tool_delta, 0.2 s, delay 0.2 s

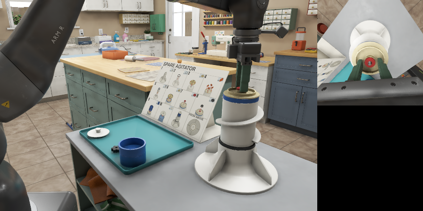R 231 164 667, 0 100 1, -6 1 -100, 36. Base. Camera 437, -1 31 95, 100 2 0

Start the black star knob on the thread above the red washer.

R492497470500501497499 B500500500
